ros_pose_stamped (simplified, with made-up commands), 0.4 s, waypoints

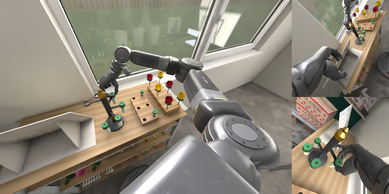R 483 -114 206, 1 1 -100, 17 99 1, 25, tips 15 26 125, 23 65 125, 6 65 125, -10 43 57, -22 42 51. L 313 298 402, 0 0 -100, -71 71 0, 46, tips 15 -16 124, 24 -77 125, 6 -78 125, -10 -40 66, -21 -39 59. Base. Head -35 47. Camera 57 -45 589, 56 -40 -73, -58 -82 0
right_pose: {position: {x: 0.4827, y: -0.1136, z: 0.2064}, orientation: {x: 0.086, y: 0.996, z: 0.005, w: 0.003}}
right_gripper: {position: 0.0246}
right_thumb: {thumb_x: 0.0148, thumb_y: 0.0257, thumb_z: 0.1249}
right_index: {index_x: 0.0233, index_y: 0.0654, index_z: 0.1249}
right_middle: {middle_x: 0.0060, middle_y: 0.0651, middle_z: 0.1250}
right_ring: {ring_x: -0.0101, ring_y: 0.0430, ring_z: 0.0565}
right_little: {little_x: -0.0223, little_y: 0.0420, little_z: 0.0509}
left_pose: {position: {x: 0.3128, y: 0.2984, z: 0.4021}, orientation: {x: 0.383, y: -0.924, z: 0.001, w: 0.002}}
left_gripper: {position: 0.0464}
left_thumb: {thumb_x: 0.0147, thumb_y: -0.0159, thumb_z: 0.1243}
left_index: {index_x: 0.0238, index_y: -0.0772, index_z: 0.1253}
left_middle: {middle_x: 0.0064, middle_y: -0.0775, middle_z: 0.1248}
left_ring: {ring_x: -0.0095, ring_y: -0.0401, ring_z: 0.0660}
left_little: {little_x: -0.0213, little_y: -0.0395, little_z: 0.0591}
base: {forward: 0.0000, left: 0.0000, turn_left: 0.000}
head: {pan: -0.617, tilt: 0.812}

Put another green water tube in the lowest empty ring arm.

right_pose: {position: {x: 0.4826, y: -0.1136, z: 0.2048}, orientation: {x: 0.085, y: 0.996, z: -0.002, w: 0.000}}
right_gripper: {position: 0.0407}
right_thumb: {thumb_x: 0.0147, thumb_y: 0.0179, thumb_z: 0.1239}
right_index: {index_x: 0.0233, index_y: 0.0736, index_z: 0.1250}
right_middle: {middle_x: 0.0060, middle_y: 0.0765, middle_z: 0.1253}
right_ring: {ring_x: -0.0101, ring_y: 0.0415, ring_z: 0.0605}
right_little: {little_x: -0.0218, little_y: 0.0405, little_z: 0.0534}
left_pose: {position: {x: 0.3136, y: 0.2991, z: 0.4018}, orientation: {x: 0.383, y: -0.924, z: 0.001, w: 0.001}}
left_gripper: {position: 0.0466}
left_thumb: {thumb_x: 0.0148, thumb_y: -0.0157, thumb_z: 0.1245}
left_index: {index_x: 0.0238, index_y: -0.0770, index_z: 0.1253}
left_middle: {middle_x: 0.0064, middle_y: -0.0774, middle_z: 0.1249}
left_ring: {ring_x: -0.0099, ring_y: -0.0402, ring_z: 0.0651}
left_little: {little_x: -0.0211, little_y: -0.0395, little_z: 0.0591}
